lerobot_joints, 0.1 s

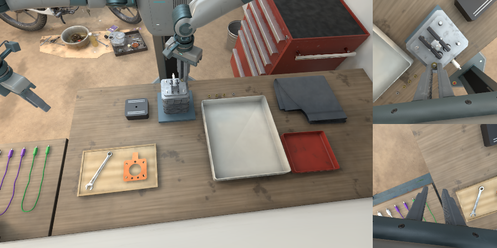R joints 124 67 -113 94 -77 98 -124, 558 -511 227, 0 0 -100, 52 85 0, 33. L joints 128 16 -115 120 -62 63 53, 446 21 183, 0 0 -100, -60 -80 0, 12. Torso joints 671. Base. Camera 973 -44 813, -43 7 -90, 12 99 2
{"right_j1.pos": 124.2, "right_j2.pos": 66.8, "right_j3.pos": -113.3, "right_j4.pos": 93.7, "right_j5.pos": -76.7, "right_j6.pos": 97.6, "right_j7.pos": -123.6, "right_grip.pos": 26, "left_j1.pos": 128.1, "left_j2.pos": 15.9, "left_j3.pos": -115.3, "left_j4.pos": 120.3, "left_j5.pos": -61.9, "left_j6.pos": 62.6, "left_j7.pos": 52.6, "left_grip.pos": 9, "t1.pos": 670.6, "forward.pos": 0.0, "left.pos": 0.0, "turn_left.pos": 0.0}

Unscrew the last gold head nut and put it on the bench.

{"right_j1.pos": 124.2, "right_j2.pos": 66.7, "right_j3.pos": -113.3, "right_j4.pos": 93.6, "right_j5.pos": -76.6, "right_j6.pos": 97.7, "right_j7.pos": -123.6, "right_grip.pos": 26, "left_j1.pos": 132.0, "left_j2.pos": 13.7, "left_j3.pos": -119.6, "left_j4.pos": 120.4, "left_j5.pos": -59.0, "left_j6.pos": 58.1, "left_j7.pos": 76.3, "left_grip.pos": 0, "t1.pos": 670.0, "forward.pos": 0.0, "left.pos": -0.2, "turn_left.pos": 0.0}
